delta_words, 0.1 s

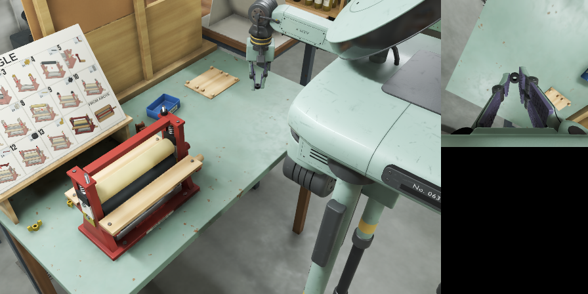R 121 766 1153, 0 100 2, -100 0 6, 17. Base. Camera 928, 0 67 74, 100 0 0

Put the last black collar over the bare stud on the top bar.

R left 21 up 26 near 45 tipnear 1 ccw 2 close 16 B500500500
